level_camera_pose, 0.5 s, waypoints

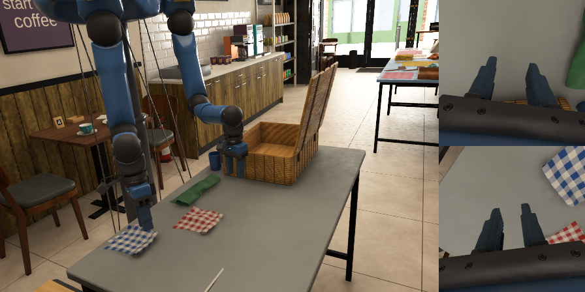R -246 514 813, 9 99 -11, -49 14 86, 29. L 21 535 1157, -1 100 1, -72 -1 70, 44. Base. Camera 1451, -3 34 94, 100 7 0
R438629453509599489451514586029 L505634539499600501428499570044 B500500500

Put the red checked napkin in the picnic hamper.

L496641527494600503413493550044 B500498500
